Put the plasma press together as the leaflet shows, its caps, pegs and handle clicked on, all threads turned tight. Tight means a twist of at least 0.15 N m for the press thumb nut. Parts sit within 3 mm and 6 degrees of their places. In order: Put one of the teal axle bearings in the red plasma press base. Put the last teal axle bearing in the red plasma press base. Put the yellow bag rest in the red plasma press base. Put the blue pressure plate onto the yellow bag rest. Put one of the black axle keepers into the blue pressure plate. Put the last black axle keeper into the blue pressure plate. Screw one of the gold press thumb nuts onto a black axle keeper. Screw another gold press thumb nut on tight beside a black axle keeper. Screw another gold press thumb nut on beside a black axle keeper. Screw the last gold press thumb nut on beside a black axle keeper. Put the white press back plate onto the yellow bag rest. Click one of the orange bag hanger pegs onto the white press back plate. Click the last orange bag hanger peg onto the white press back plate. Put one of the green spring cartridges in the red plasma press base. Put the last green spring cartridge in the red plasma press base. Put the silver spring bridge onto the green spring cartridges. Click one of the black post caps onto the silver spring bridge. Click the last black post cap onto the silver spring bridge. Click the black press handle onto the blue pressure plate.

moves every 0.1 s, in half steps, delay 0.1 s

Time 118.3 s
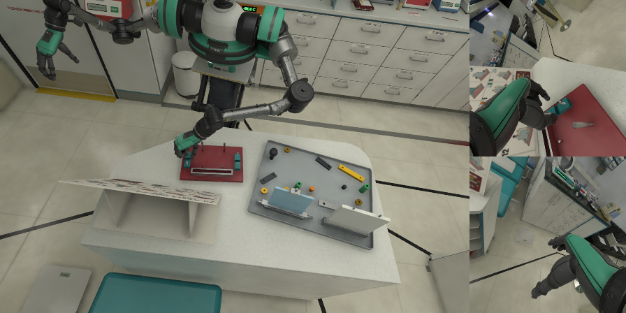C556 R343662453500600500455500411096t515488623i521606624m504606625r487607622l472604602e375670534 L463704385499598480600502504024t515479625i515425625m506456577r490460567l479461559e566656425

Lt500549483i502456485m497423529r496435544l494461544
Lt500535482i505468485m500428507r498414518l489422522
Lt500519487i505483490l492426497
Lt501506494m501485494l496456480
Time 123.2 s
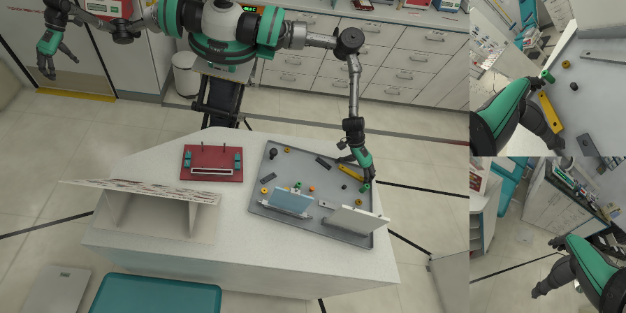C556 R343662453500600500455500411096t515488623i521606624m504606625r487607622l472604602e375670534 L634713379499600495429502570096t515522618i521384619m504384620r487384616l472387596e618633479

L500504500
hold
hold
Lt500497502i500505503m500504502r500503502l500503502
Lt500495503i500507504m500506503r500505503l500505504
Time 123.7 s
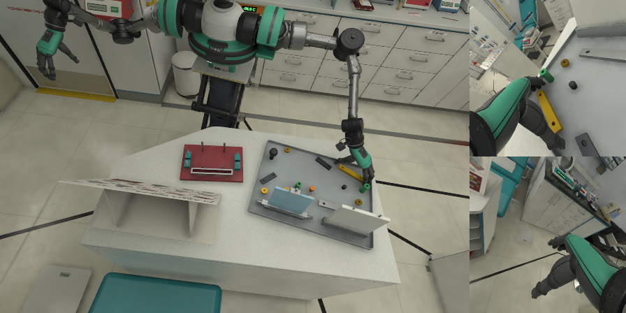C556 R343662453500600500455500411096t515488623i521606624m504606625r487607622l472604602e375670534 L634714379499600495429502570096t515522618i521384619m504384620r487384616l472387596e618633478

Li500508504m500506503r500505503
Lt500496502i500508504m500505503r500505503l500505503
Lt500495502m500505502r500505503l500506504
Lt500496502i500505501m500505501r500505502l500505503
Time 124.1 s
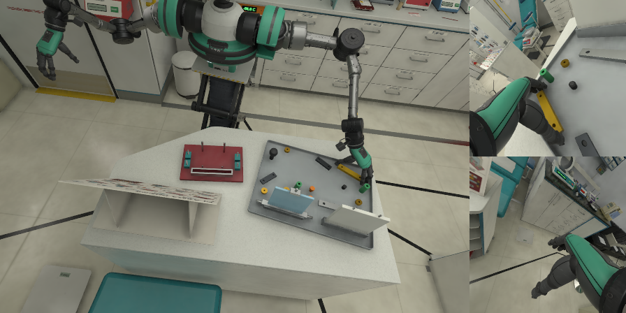C556 R343662453500600500455500411096t515488623i521606624m504606625r487607622l472604602e375670534 L634714379499600495429502570096t515516621i521394624m504391624r488390620l472394601e618633478

Lt500498501i500505501m500501500r500505501
Lt500502499i500502500r500505500
Lr500505500
Lr500499500
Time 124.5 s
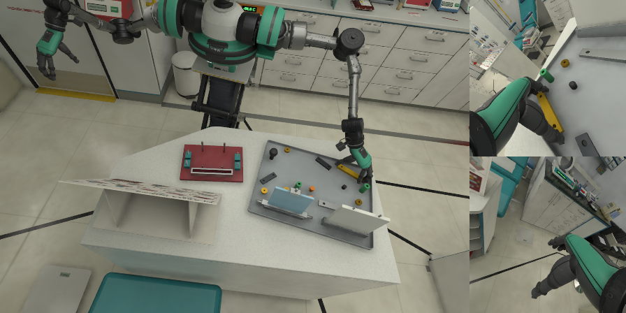C556 R343662453500600500455500411096t515488623i521606624m504606625r487607622l472604602e375670534 L634714379498600495429502570096t515516621i521405627m504393624r488396621l472397603e618633478

Lm500499500r500498500
hold
Lt500497501i500492498m499500500r500501500l500502501
Lt500493502i500494499m500502500
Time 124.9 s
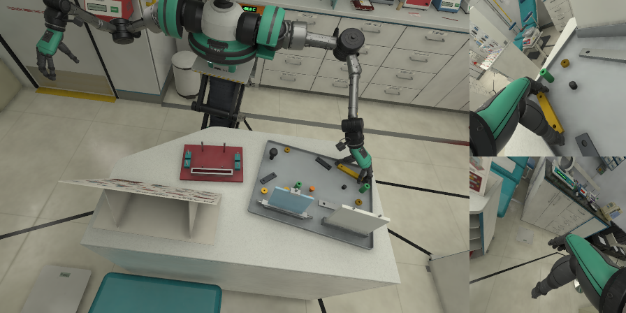C556 R343662453500600500455500411096t515488623i521606624m504606625r487607622l472604602e375670534 L634714379499600495429502570096t515517620i521405627m504392625r487395621l472397603e618633478

Lt500495503i500498499m500505501r500505500l500499500
Lt500501499m501500500r500501500
Lt500502499i500503499m500499500l500499500
Li500503500l501501501
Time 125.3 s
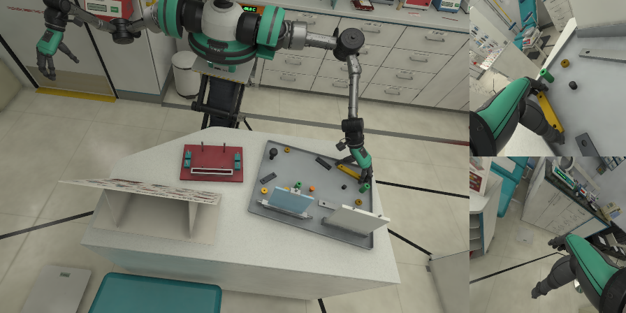C556 R343662453500600500455500411096t515488623i521606624m504606625r487607622l472604602e375670534 L634714379498600495429502570096t515516621i521401626m504393625r487396621l472397603e618633478

Li500503500l501503502
Li500504500l500503502
Ll500503502
Li501503500l500504502
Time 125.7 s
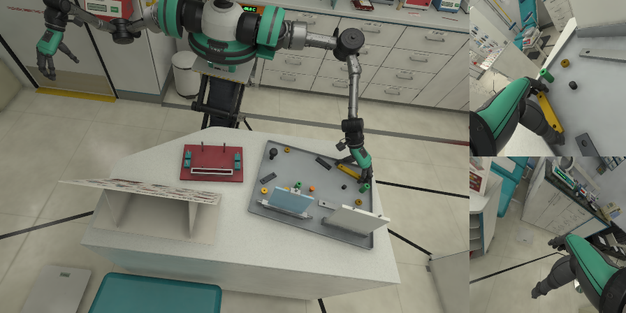C556 R343662453500600500455500411096t515488623i521606624m504606625r487607622l472604602e375670534 L634714379499600495429502570096t515517621i520406626m504392625r487396621l472400605e618633478

Li501504500l500504502
Ll500504502
Li500504500l500504502
Li500504500l500504502
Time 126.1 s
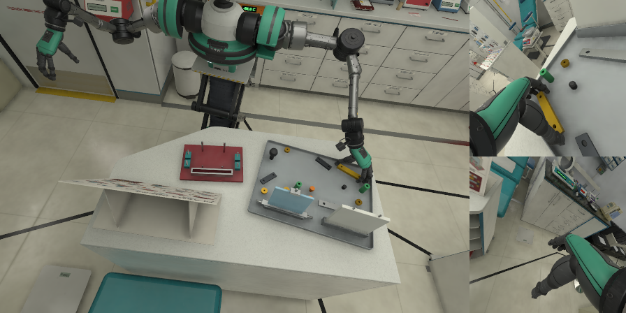C556 R343662453500600500455500411096t515488623i521606624m504606625r487607622l472604602e375670534 L634714379499600495429502570096t515517621i521411626m504392625r487396621l472406607e618633478

Li500504500l500504501
Li500504500l500504501
Li500504500l500504500
Li500504500l500501499
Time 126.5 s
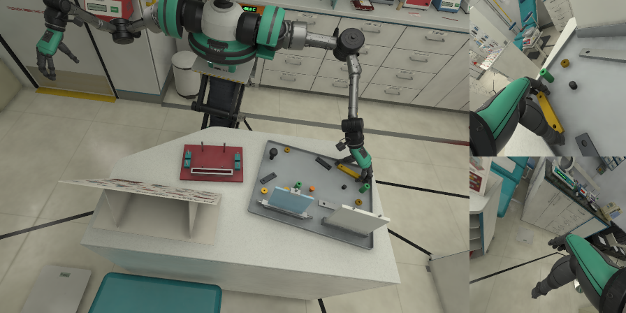C556 R343662453500600500455500411096t515488623i521606624m504606625r487607622l472604602e375670534 L634714379499600495429502570096t515517621i521416626m504392625r487396621l473414610e618633478

Li500505500
Li500505500l499497498
Li500505500l499497498
Li500505500l499497498
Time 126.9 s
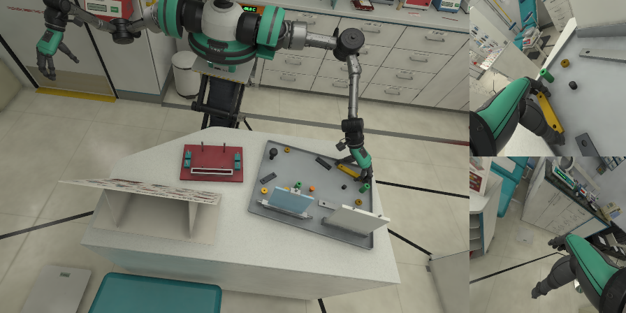C556 R343662453500600500455500411096t515488623i521606624m504606625r487607622l472604602e375670534 L634714379499600495429502570095t515517621i521422626m504392625r487396621l473417611e618633478

Li500506500l499492498
Li500506500
Li500506500
Li500506500
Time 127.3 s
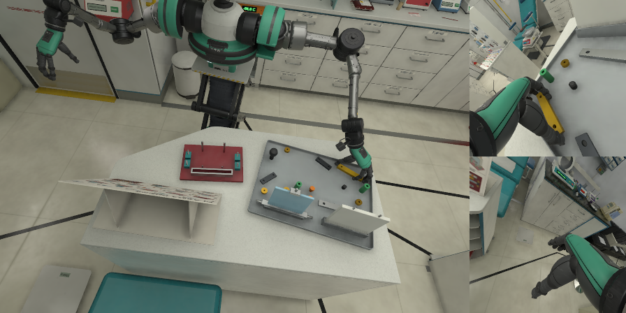C556 R343662453500600500455500411096t515488623i521606624m504606625r487607622l472604602e375670534 L634714379499600495429502570092t515517621i521428626m504392625r487396621l473412610e618633478

Li500506500
Li500506500
Li500506500
Li500506500
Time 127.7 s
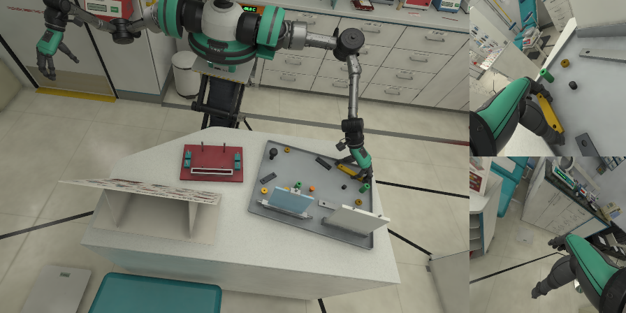C556 R343662453500600500455500411096t515488623i521606624m504606625r487607622l472604602e375670534 L634714379499600495429502570087t515517621i521437626m504392625r487396621l472410609e618633478

Li500506500
Li500507500
Li500507499
Lt500499500m500501500r500501500
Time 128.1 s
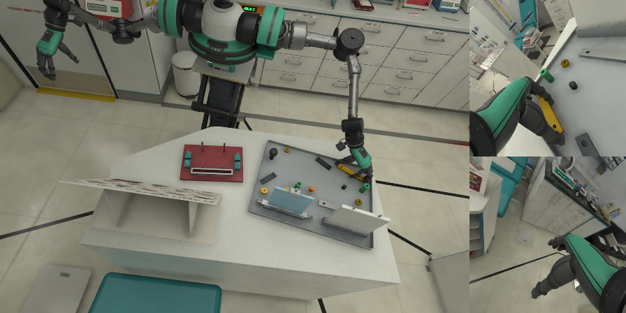C556 R343662453500600500455500411096t515488623i521606624m504606625r487607622l472604602e375670534 L634714379499600495429502570084t515517621i521444626m504392625r487396621l472410609e618633478

Lt500494502m500502501r500502501
Lt500493502
hold
Li499502499m500504500
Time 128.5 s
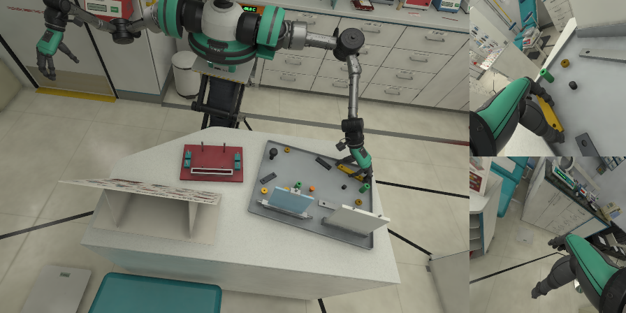C556 R343662453500600500455500411096t515488623i521606624m504606625r487607622l472604602e375670534 L634714379499600495429502570078t516513622i521448625m504392625r487395621l472410609e618633478

Lt499497501
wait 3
L500500500
L500498500
L500496500
L500494500
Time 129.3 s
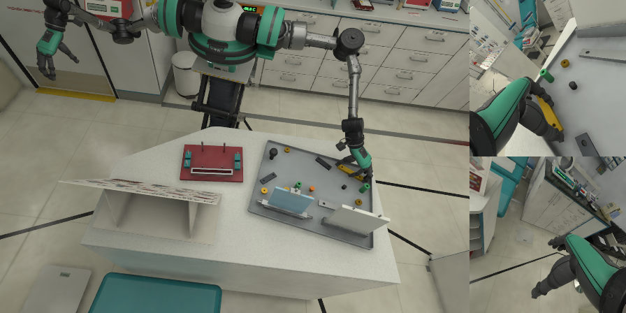C556 R343662453500600500455500411096t515488623i521606624m504606625r487607622l472604602e375670534 L634713379498600496429502570077t515513622i520448625m503393625r487396622l472410609e618633478

L500492500
L500488500e502506511
L500478500e502502513
L498468501
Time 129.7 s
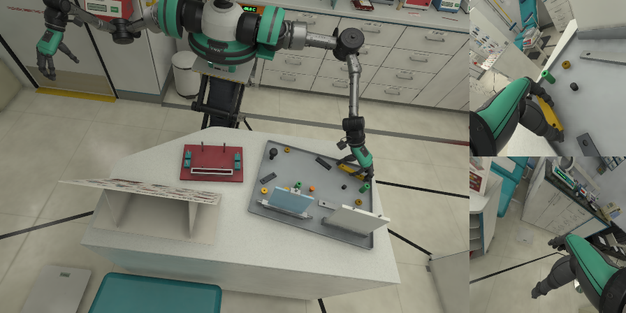C556 R343663453500600500455500411096t515488623i521606624m504606625r487607622l472604602e375670534 L634711379499600495429502570077t515513622i520448625m503393625r487396622l472410609e618633479

L492448503500504500500t499498500i500501500
L483428499500510500500
L457422500500524500500
L428426500500540500500
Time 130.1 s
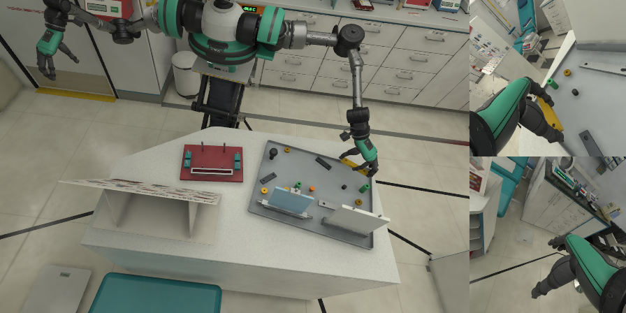C556 R343662453500600500455500411096t515488623i521606624m504606625r487607622l472604602e375670534 L631699379498600495433503574077t515513622i521448625m503393625r487396622l472410609e618631483

L405442498498552501500
L392462497499558503500
L387478496501560502500
L383488494501562502500
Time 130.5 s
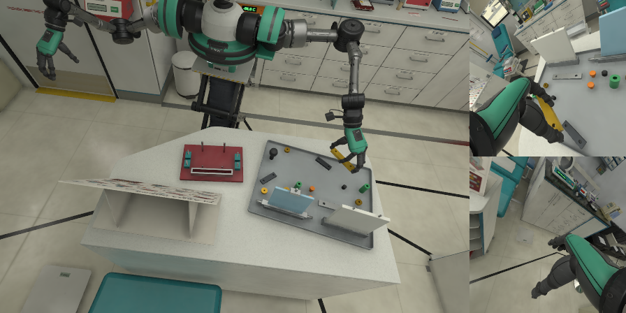C556 R343662453500600500455500411096t515488623i521606624m504606625r487607622l472604602e375670534 L613688379497600496461503592077t515513622i521448625m504393625r487396622l472410609e619629487

L382496492499562503500
L381498491499562503500
L379502492501560502500
L379504492501556502500
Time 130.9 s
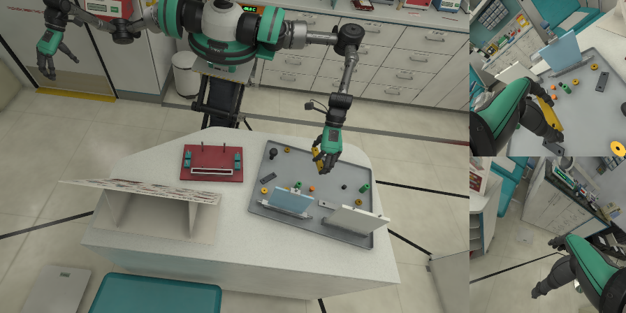C556 R343662453500600500455500411096t515488623i521606624m504606625r487607622l472604602e375670534 L584687377495600499512502599077t515513622i521448625m504393625r487396622l472410609e618630483

L379502492499556503500
L380500493499558503500
L380498496500558500500
L380498501500558500500
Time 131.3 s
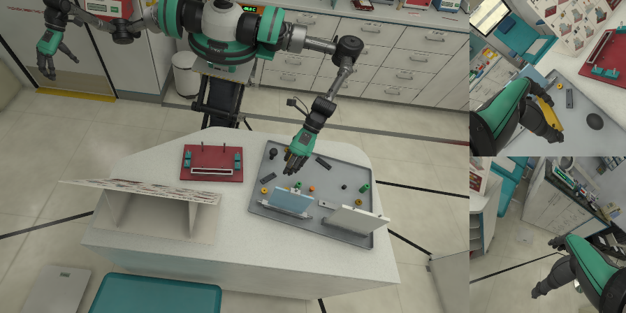C556 R343662453500600500455500411096t515488623i521606624m504606625r487607622l472604602e375670534 L557687376494600501553502585077t515513622i521448625m504393625r487396622l472410609e616635470

L381504505500560500500e464524425
L380508508498562501500e455522422
L381512509498560501500t501498501m500503501r500501500e449522423
L384520510500560500500e439526423
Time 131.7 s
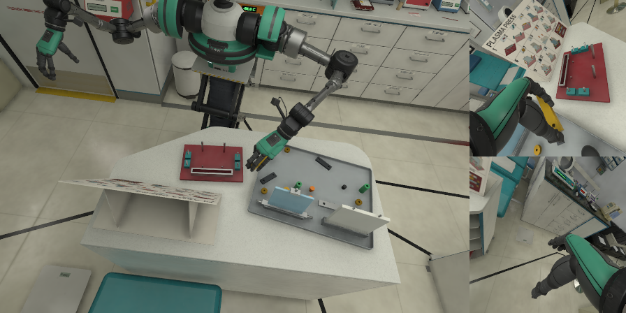C556 R343662453500600500455500411096t515488623i521606624m504606625r487607622l472604602e375670534 L531689377496600504585502552077t515513622i521448625m503393625r487396622l472410609e608641453

L384522510500560500500e430524424
L384526513498560501500e421526428
L390530511498556501500t499492503i500506500m500508501
L401534511498550501500
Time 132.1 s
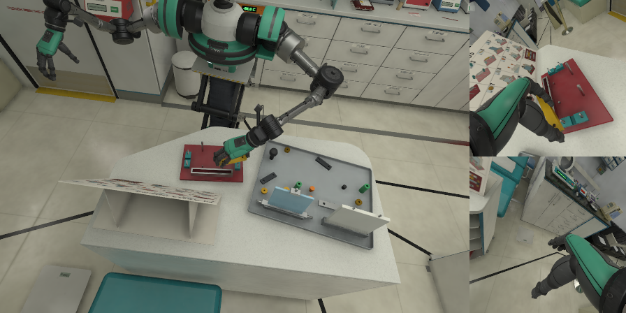C556 R343663453500600500455500411096t515488623i521606624m504606625r487607622l472604602e375670534 L508693379498600505599501514077t515513622i521448625m503394625r487396622l472410609e592646436

L425538509498538501500
L450540507500526500500i500501500m501507500r501501500
L476536504500512500500
L494528502
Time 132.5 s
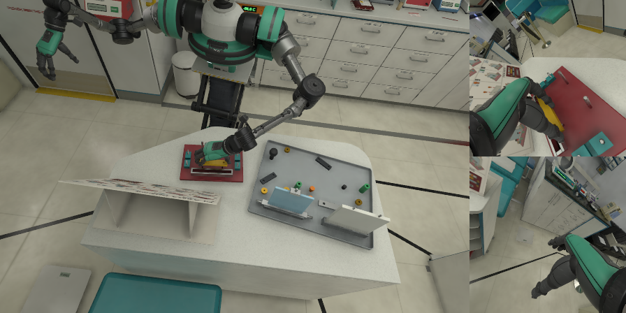C556 R343663453500600500455500411096t515488623i521606624m504606625r487607622l472604602e375670534 L490703381500600506599501483075t515513623i521452625m503395625r487397622l472410609e576652427

L503514501498500501500
L503504501
hold
hold
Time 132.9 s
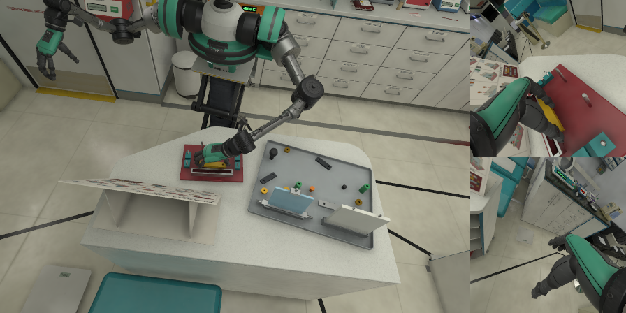C556 R343662453500600500455500411096t515488623i521606624m504606625r487607622l472604602e375670534 L490706381499600505598502483074t515513623i521452625m503395625r488397621l472410609e575654427

L498502501
L498506501t501492502r499501500
L499508503
L499508503
L498508501
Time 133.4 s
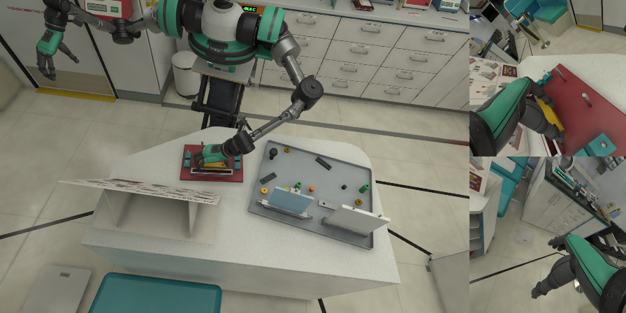C556 R343662453500600500455500411096t515488623i521606624m504606625r487607622l472604602e375670534 L490707381499600505598502483074t515513623i521452625m503395625r487397621l472410609e575655427

L498508501
L501508502
L501508502
L500508500t499492502r501502500
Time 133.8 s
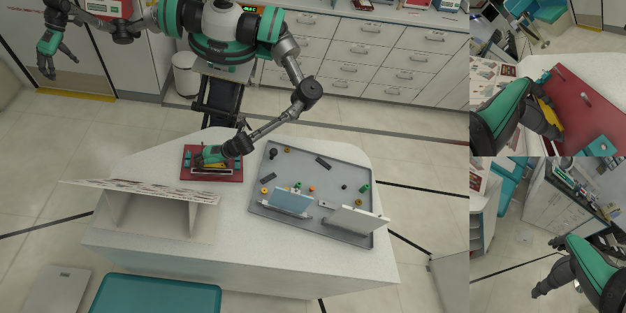C556 R343662453500600500455500411096t515488623i521606624m504606625r487607622l472604602e375670534 L490709381499600505598502483074t515513623i521452625m503395625r487397621l472410609e575655428

L500506500
hold
hold
L501506497
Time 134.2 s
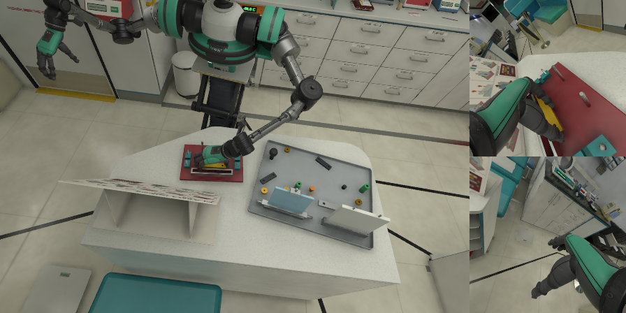C556 R343662453500600500455500411096t515488623i521606624m504606625r487607622l472604602e375670534 L490709382499600505598502483074t515513622i521452625m503396625r487398621l472410609e575656428

L501508497
L499510498
L501512497
hold
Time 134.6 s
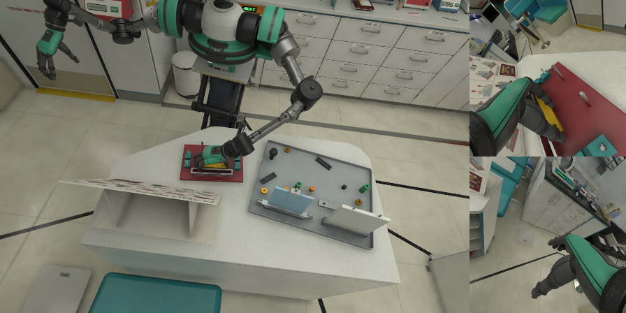C556 R343662454500600500455500411096t515488623i521606624m504606625r487607622l472604602e375670534 L490710382499600505598502483075t516514622i521452625m503396625r487398621l472410609e574656428

L502508499
hold
hold
hold
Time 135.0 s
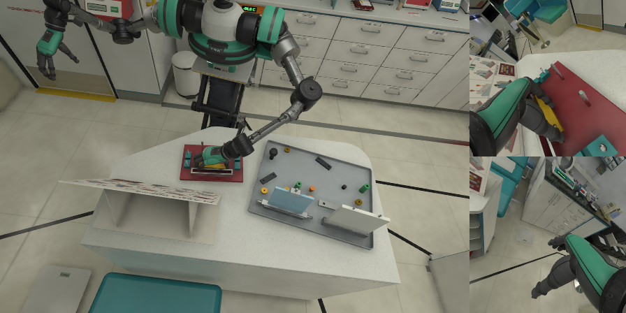C556 R343662453500600500455500411096t515488623i521606624m504606625r487607622l472604602e375670534 L490711382499600505598502483075t516514622i521452625m503395624r487398621l472409609e574656428

L502500499t499496502m501503501r500501500
L502498499t501500500m500501500r500501500
L502496499t500501499i500499500m500499500r500499500l500499500
L500496500t500502499i500498500m500499500r500498500l500498499
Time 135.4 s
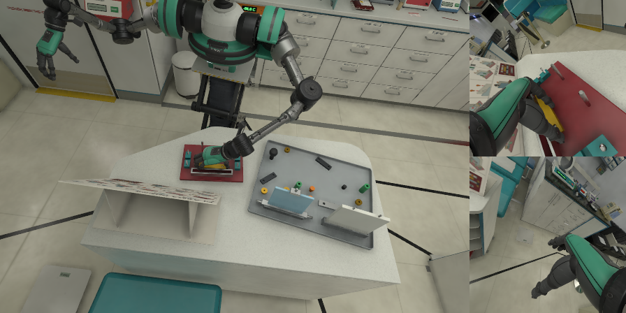C556 R343662453500600500455500411096t515488623i521606624m504606625r487607622l472604602e375670534 L490711382499600505598502483076t516515622i521452625m504394625r487397621l472409609e574656428

L500488500t500502498i500497500m500498500r500497500l500497499
L500478500t500503498i500496500m500497499r500497500l500496499
L500472500t500507496i500486501m500493496r500493498l500493497e502482496
L500476500t499512493i500475501m500489493r500489495l499487493
